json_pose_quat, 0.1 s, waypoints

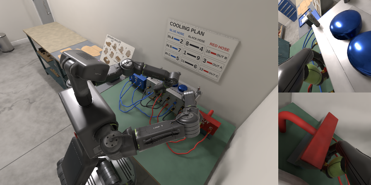R 590 -252 92, -1 14 -99, 13 -98 -14, 9, tips 14 35 124, 23 61 125, 6 58 125, -10 43 56, -22 42 51. L 540 25 146, 3 -14 -99, 25 -96 15, 9, tips 14 -36 124, 24 -62 126, 6 -60 125, -10 -42 56, -22 -42 51. Base. Camera -49 -499 922, 43 57 -70, 81 -58 2
{"right": {"position": [0.590, -0.252, 0.092], "rotation": [0.070, -0.995, -0.064, -0.001], "gripper": 0.009, "thumb": [0.014, 0.035, 0.124], "index": [0.023, 0.061, 0.125], "middle": [0.006, 0.058, 0.125], "ring": [-0.010, 0.043, 0.056], "little": [-0.022, 0.042, 0.051]}, "left": {"position": [0.540, 0.025, 0.146], "rotation": [0.073, 0.989, 0.125, 0.006], "gripper": 0.009, "thumb": [0.014, -0.036, 0.124], "index": [0.024, -0.062, 0.126], "middle": [0.006, -0.060, 0.125], "ring": [-0.010, -0.042, 0.056], "little": [-0.022, -0.042, 0.051]}, "base": [0.000, 0.000, 0.000]}

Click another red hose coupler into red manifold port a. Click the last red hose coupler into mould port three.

{"right": {"position": [0.599, -0.249, 0.092], "rotation": [0.070, -0.996, -0.050, 0.003], "gripper": 0.000, "thumb": [0.019, 0.063, 0.112], "index": [0.021, 0.045, 0.120], "middle": [0.005, 0.045, 0.118], "ring": [-0.011, 0.043, 0.055], "little": [-0.021, 0.041, 0.051]}, "left": {"position": [0.549, 0.025, 0.147], "rotation": [0.071, 0.987, 0.142, 0.004], "gripper": 0.000, "thumb": [0.018, -0.063, 0.112], "index": [0.021, -0.047, 0.120], "middle": [0.005, -0.048, 0.119], "ring": [-0.010, -0.042, 0.057], "little": [-0.021, -0.042, 0.051]}}
